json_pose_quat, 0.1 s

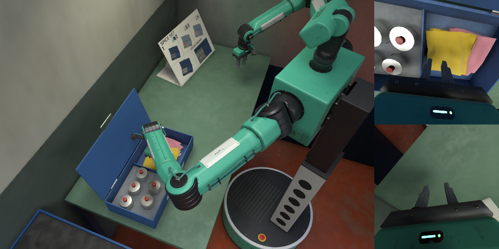R 510 -241 1020, -1 0 -100, 18 98 0, 38. L 466 485 947, 0 -2 -100, 31 -95 2, 24. Base. Camera -140 946 2135, 41 -46 -78, -75 -66 -1
{"right": {"position": [0.510, -0.241, 1.020], "rotation": [0.003, -0.091, -0.996, -0.002], "gripper": 0.038}, "left": {"position": [0.466, 0.485, 0.947], "rotation": [0.008, 0.987, 0.159, 0.001], "gripper": 0.024}, "base": [0.000, 0.000, 0.000]}

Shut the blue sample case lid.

{"right": {"rotation": [0.003, -0.091, -0.996, -0.003]}, "left": {"position": [0.461, 0.485, 0.976], "rotation": [0.005, 0.994, 0.110, 0.000]}}
